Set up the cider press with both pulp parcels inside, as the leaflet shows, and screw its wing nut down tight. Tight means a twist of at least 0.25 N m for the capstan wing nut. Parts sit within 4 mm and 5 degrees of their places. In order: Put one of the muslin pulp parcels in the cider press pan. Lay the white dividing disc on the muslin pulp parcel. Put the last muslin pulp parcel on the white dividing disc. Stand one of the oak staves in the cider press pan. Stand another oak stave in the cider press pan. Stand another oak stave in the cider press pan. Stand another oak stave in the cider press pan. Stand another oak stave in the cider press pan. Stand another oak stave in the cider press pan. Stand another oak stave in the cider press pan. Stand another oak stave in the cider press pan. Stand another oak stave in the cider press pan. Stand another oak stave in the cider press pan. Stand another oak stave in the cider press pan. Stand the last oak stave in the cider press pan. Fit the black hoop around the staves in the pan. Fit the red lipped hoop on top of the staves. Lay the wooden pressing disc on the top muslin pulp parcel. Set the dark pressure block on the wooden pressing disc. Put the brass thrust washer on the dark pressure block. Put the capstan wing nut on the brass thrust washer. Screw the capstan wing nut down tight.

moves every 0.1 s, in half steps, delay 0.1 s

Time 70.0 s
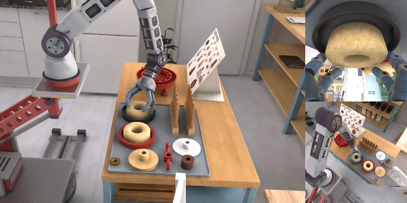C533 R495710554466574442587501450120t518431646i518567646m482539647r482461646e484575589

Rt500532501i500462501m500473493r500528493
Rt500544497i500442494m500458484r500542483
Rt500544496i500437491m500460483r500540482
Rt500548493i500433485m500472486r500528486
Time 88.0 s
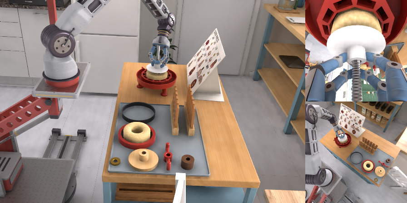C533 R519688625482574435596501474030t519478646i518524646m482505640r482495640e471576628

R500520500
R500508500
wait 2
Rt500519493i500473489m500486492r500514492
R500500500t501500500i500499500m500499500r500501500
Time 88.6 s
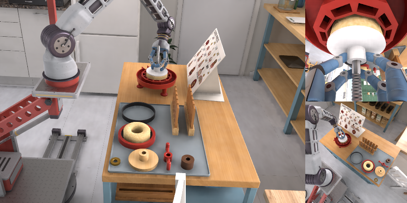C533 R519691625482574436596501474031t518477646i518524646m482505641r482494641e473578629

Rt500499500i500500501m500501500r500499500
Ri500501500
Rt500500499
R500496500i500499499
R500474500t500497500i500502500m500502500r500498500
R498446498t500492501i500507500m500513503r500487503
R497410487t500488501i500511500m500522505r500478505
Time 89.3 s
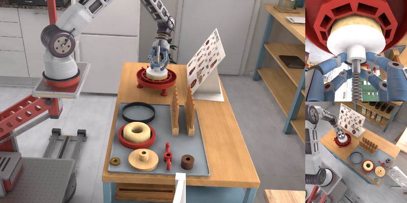C533 R519688625482574436596501474037t519474646i518527646m482508641r482492641e471576628

R494388470498500500500t500488501i500512500m500525505r500475505
R489384440t500489500i500511500m500522503r500478503
R482402414t500489500i500511500m500518501r500483501
R476438386t500489500i500511500m500515500r500485500
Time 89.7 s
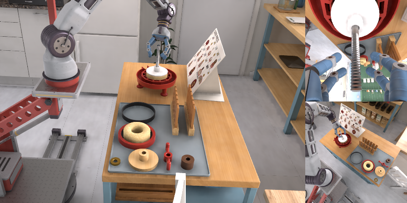C533 R517667617482574436597500474065t519459647i518540647m482535647r482465646e462562617

R474474371t500489500i500512500m500514500r500487500
R473508363t500489500i500512500m500513500r500487500
R473526363t500489500i500512500m500512500r500488500
R475538365t500489500i500512500m500512500r500488500
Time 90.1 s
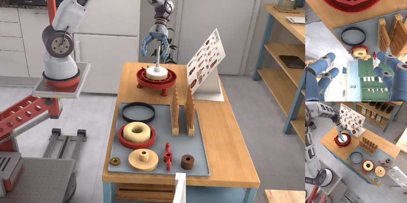C533 R512662594482574436596501474090t519447647i518553647m482550647r482451647e457555606

R472542367t500488500i500511500m500512500r500488500
R474544369i500511500m500512500r500488500
R474544367t500490500i500511500m500511500r500488500
R474544367t500490498i500510498m500510499r500489499
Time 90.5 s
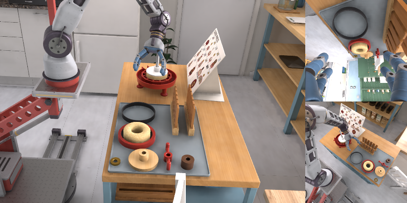C533 R507670567482574435596501474119t519433647i518567647m482565647r482436647e457553595

R472544367t500493498i500505498
R474544367t500498499i500501499
R474544367t500501501
R474548369i500499501
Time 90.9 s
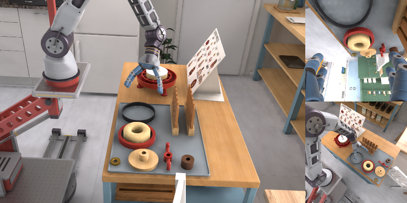C533 R501679541481574436596501473126t519424645i518576645m482574646r482425646e460554582

R477556374
R481574393498500500500
R487590419
R494586456
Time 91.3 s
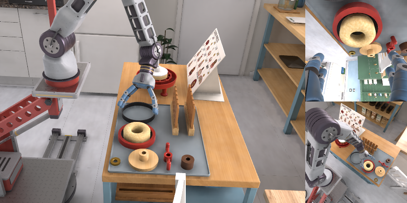C533 R496690516481574436596501473126t519425647i518575646m482575646r482425646e466560567

R498566481
R501536496
hold
hold
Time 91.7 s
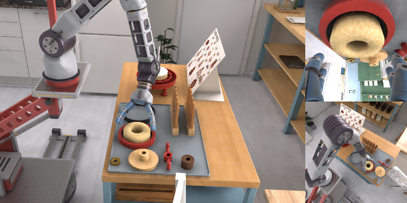C533 R495704510481574435596501473126t519425647i518575646m482575646r482425646e475569561

hold
R500514500
R500526502t500503500i500498500m500497501r500502501
R500534500t500506500i500494500m500493501r500505501
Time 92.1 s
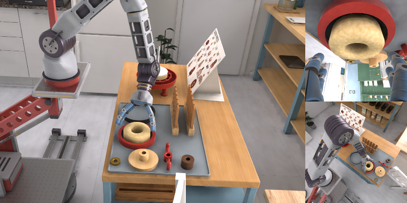C533 R495707510481574435596501473126t519426647i518574646m482574646r482425646e477571560

R500528500t500509500i500491500m500490500r500509500
R500520500t500510500i500490500m500489500r500511500
Rt500510500i500490500m500490500r500510500
Rt500507500i500494500m500490500r500510500
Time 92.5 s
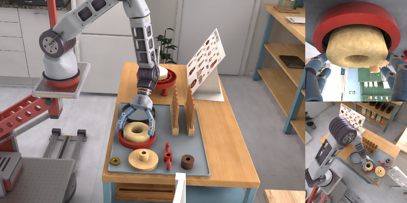C533 R496711510482574435596501473112t519436647i518565646m482563647r482436647e480574559

Rt500504500i500501500m500489500r500511500
Rt500493500m500489500r500511500
Rm500489500r500511500
Rm500489500r500511500
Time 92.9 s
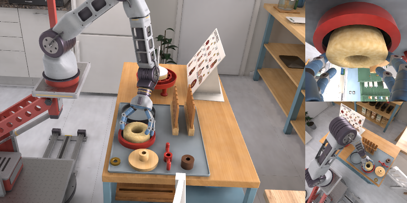C533 R496711510482574435596501473116t519434647i518566646m482548647r482450647e480574559

Rm500489500r500512500
Rm500489500r500512500
Rt500514501i500488502m500492499
Rt500531501i500463501m500473493r500527494
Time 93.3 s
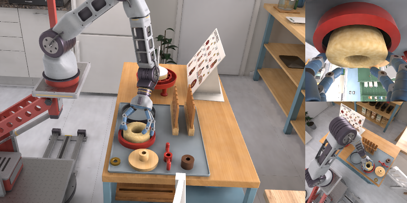C533 R496711510482574435596501473114t519435647i518564646m482536647r482463647e480574559

Rt500544497i500443494m500458483r500542484
Rt500543495i500438490m500459482r500542482
Rt500545493i500433484m500471485r500529485
Rt500547492i500432484m500485494r500516493
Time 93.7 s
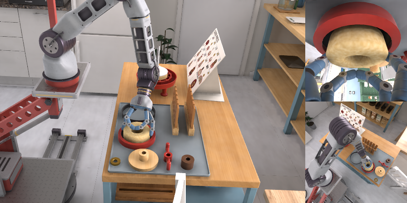C533 R495711510482574435596501474105t519442646i518563646m482504636r482494637e480574559

Ri500433485m500485494
Rm500485493
hold
Rt499545493m500484491r500517490
R500482500
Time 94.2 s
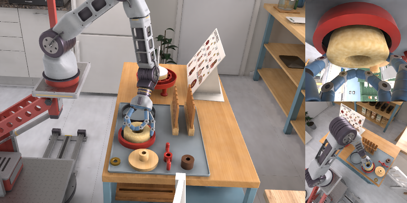C533 R496711510482574435596501474105t519443646i518564646m482504638r482494639e480574559

R500450500
R501416504500498498500
R503392513500496498500
R507384534500494500500
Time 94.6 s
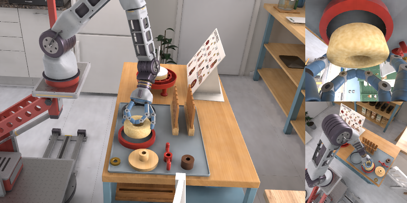C533 R496697511483574435597500475105t518443646i518564646m482504638r482494639e470564563

R510384564500494502500
R518400592500492502500
R522420613500492500500
R525440627500494500500
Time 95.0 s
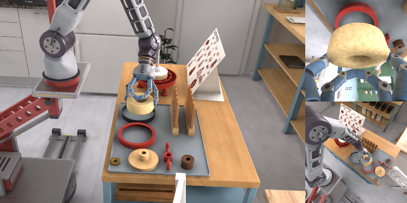C533 R498678524486574434598500480105t518443646i518564646m482504638r482494639e458553572

R526448631500494500500
R528452633500494500500
R528452633500494500500
R527452635500494500500
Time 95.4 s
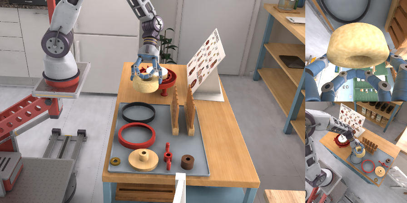C533 R504666554490574433599500485105t518443646i518564646m482504638r482494639e449548589

R527452635500492500500
R527452635502492500500
R528452633502494500500
R528450633500494500500
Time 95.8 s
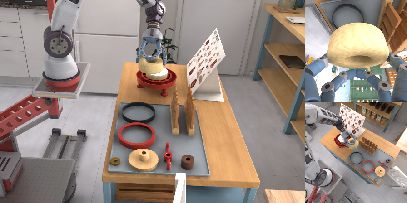C533 R509658577493574433599500490105t518443646i518564646m482504638r482494639e447548596

R527452635500494500500
R527452635500494500500
R528452633500494500500
R527458627500494500500
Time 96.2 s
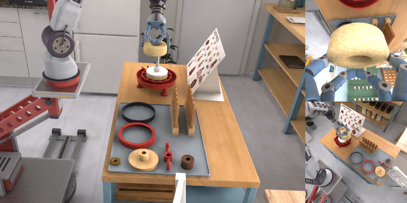C533 R514648604496574433600500494105t518443646i518564646m482504638r482494639e447550606

R524470614500494500500
R518496584500494500500
R511522550500494500500
R505532522i499433486
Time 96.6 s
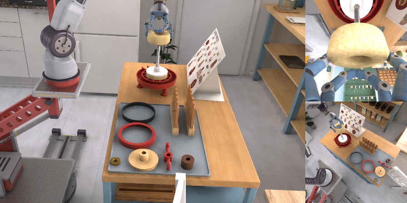C533 R518645625499574432600500499105t518443646i518564646m482504638r482494639e451556618

R501520506
hold
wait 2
R500502500t500546493i500432486
R500508498
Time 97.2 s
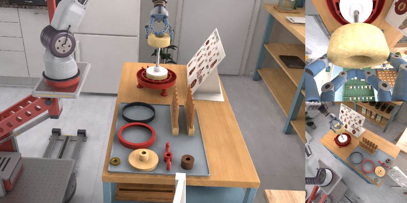C533 R518647626499574432600500499105t518444646i518564646m482504638r482494639e452556619

R501520496
R501534496
R500552498
R502568500
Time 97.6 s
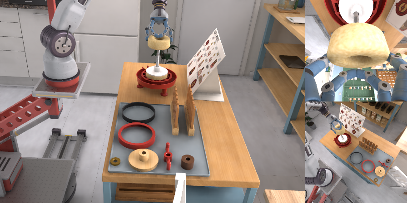C533 R519651625499574432600500499105t518444646i518564646m482504638r482494639e453557620

R502578502
R500586500
R498586500
R500582500
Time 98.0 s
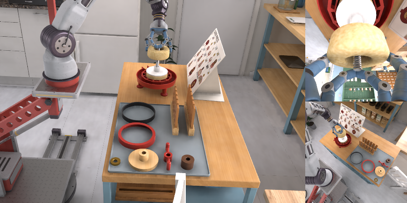C533 R519669625499573432600500499105t518444646i518564646m482504638r482494639e460565625

R500574502
R500562500
R500544500
R500526500
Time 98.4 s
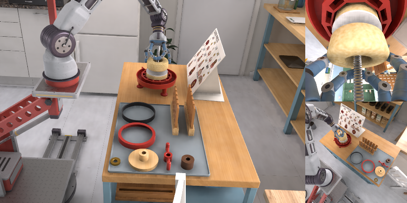C533 R519682625499573432600500499105t518444646i518564646m482504638r482494639e465570628

R500512502
hold
hold
R500500500t500535497i500446495m500488494r500513493
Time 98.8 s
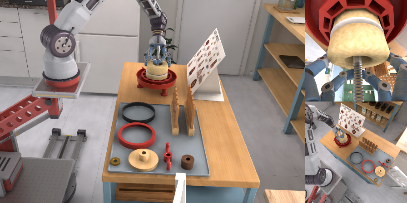C533 R519686625500574432600500499105t518444646i518565646m482504638r482494639e466572629

Rt500512501i500481502m500496498r500505498
R500498500t500499500i500500501m500500501r500500501
Ri500500501m500501500r500499500
Rt500499500i500500501
Rm500500499r500500499
Rt500498500i500502500m500502500r500498500
Rt500496500i500505500m500512503r500489503
Rt500495500i500508500m500523506r500478505
Rt500495501i500508499m500530507r500470506
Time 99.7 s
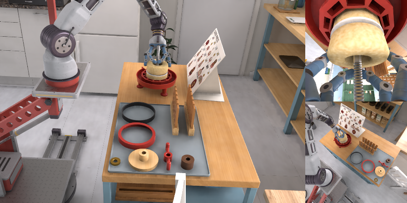C533 R519686625500574433600500499115t518439646i518570646m482509639r482489640e466572629

Rt500493501i500508497m500532505r500469504
Rt500491500i500509495m500530502r500470502
Rt500492500i500510493m500527500r500473500
Rt500494499i500511492m500525500r500476500
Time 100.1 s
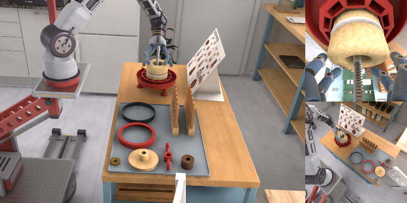C533 R519686625499574433600500499126t518430646i518580643m482545647r482454647e466572629

Rt500492496i500512491m500520499r500481499
R500498500t500496498i500499501m500505500r500495500
R501478496504500499500t500515502i500492506m500489500r500511500
R502452490508500500500t500522503i500488509m500488500r500512500
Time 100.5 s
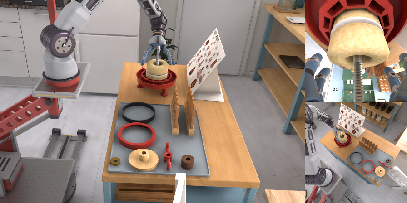C533 R519686625499574433600500499126t518421644i518591635m482571647r482429647e466572629

R506424464516500500500t500516501i500488507m500490499r500510499
R511414435524500501500t500507500i500488506m500493500r500507500
R516428399529500500500t500502500i500488504m500491500r500509500
R523462378527500500500t500502500i500489502m500490500r500511500
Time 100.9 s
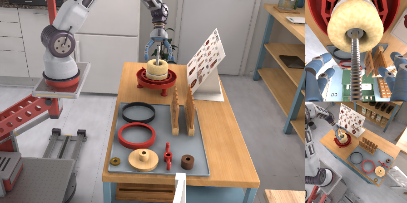C533 R520671616500582443600500499117t518442647i518575646m482555647r482444647e457557613

R527492363525500499500t500503500i500490501m500489500r500511500
R525506360522500501500t500505500i500490500m500489500r500511500
R525512360520500500500t500507500i500490500m500489500r500511500
R525512360521500499500t500508500i500490499m500488500r500512500
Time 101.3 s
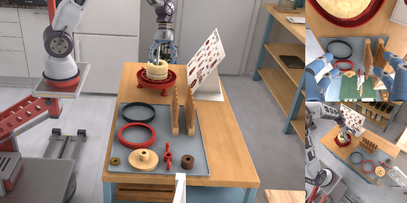C533 R525669593499590457600501499102t518445647i518563647m482544647r482456647e455553599

R525512360523500499500t500508500i500490500m500488500r500512500
R525512360521500499500t500508500i500489500m500488500r500512500
R527512361521500499500t500508500i500489500m500488500r500512500
R525512360521500499500t500508500i500489500m500488500r500512500
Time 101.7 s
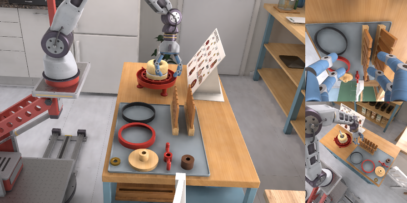C533 R530673562499596473600501499076t518457647i518549647m482529647r482471647e458553579

R527512361520500500500t500509500i500489500m500494500r500507500
R527514363520500500500t500510500i500489500m500494500r500506500
R525518368521500499500t500511500i500488500m500496500r500504500
R523528378521500499500t500511500i500488500
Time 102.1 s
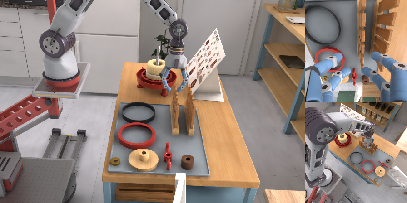C533 R535675538499599486600501499055t518466647i518538647m482520647r482480647e462557567

R517540414518500500500t500511500i500488500
R508548455514500501500t500510500i500488500
R501536486t500505500i500493500
R501518496t500504500i500494500
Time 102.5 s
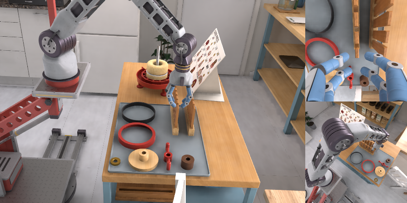C533 R539682520499600500600501499028t518480647i518524647m482517647r482483647e469566553

R500502500500500498500t500502499i500497499m500497499r500503499
Rt500501500i500497500m500500499r500500499
Ri500498500
R502504500m500501500r500499500
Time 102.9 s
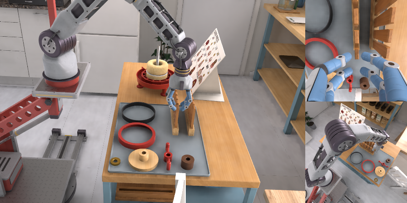C533 R539684520499600501600501499018t518484646i518518647m482516646r482484646e469567552

R500518500
R500530500t500503500i500497500m500498501r500501501
R500534500t500505500i500495500m500496501r500504501
R500528500t500505500i500495500m500495500
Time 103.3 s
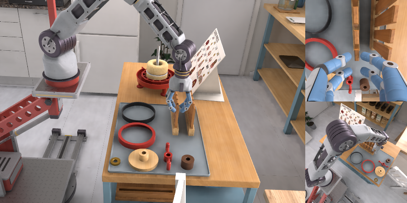C533 R539688520499600501600501499015t518485647i518516647m482516647r482484647e471569551

Rt500505500i500494500m500494500r500506500
Rt500505500i500494500m500494500r500506500
R500500500t500500499i500499500m500495500r500506500
Rt500500499m500494499r500506499
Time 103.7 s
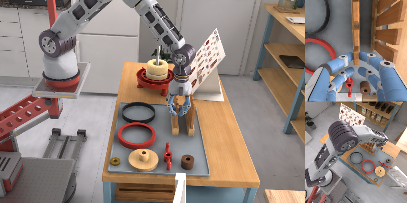C533 R539691520499600501600501499007t518489647i518512648m482510647r482489647e472569551

Rt500506498i500491496m500494497r500506497
Rt500520492i500473486m500477487r500523487
Rt500530483i500459472m500464473r500536473
R500494500t500533478i500454465m500459467r500541467
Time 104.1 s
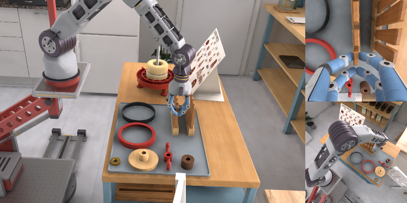C533 R539691520499600501600501499005t518490647i518511647m482505646r482494646e472569551

R500480500
R500464500i500454465m500461468
R500450500
R494436501500496500500
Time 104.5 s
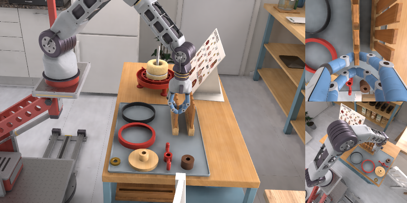C533 R539687520499600501600501499003t518492646i518511647m482504645r482495645e471568552

R475424503500484500500
R456420513500472500500
R446430539500464500500
R453448573500460500500
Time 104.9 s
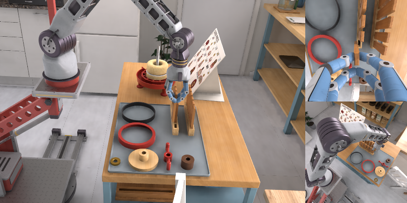C533 R534673521500600501600500509003t518492646i518511647m482504645r482495645e462560555

R474470607500460502500
R496490628500462502500
R510500638502462502500
R516498639502462500500
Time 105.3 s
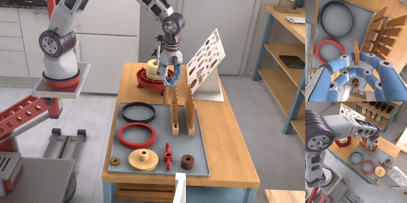C533 R528666543499600500592501539003t518492646i518511647m482504645r482495645e453551569

R520500638502464500500
R524498639500464500500
R527500637502464500500
R531500636502464498500
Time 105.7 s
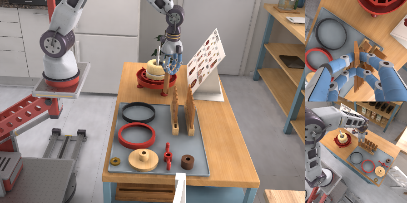C533 R533666571499600499579501561003t518492646i518511647m482504645r482495645e455551580

R536500633502464498500
R540500634502464500500
R544500633502464500500
R544500631500464500500
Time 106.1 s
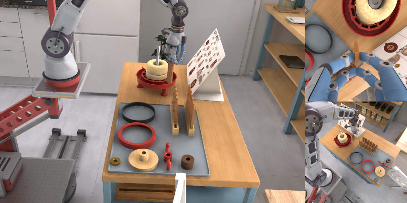C533 R540666598499600500561501579003t518492646i518511647m482504645r482495645e461555591

R540498632500464498500
R531498634502464498500
R511500636502462500500
R485500632502462500500
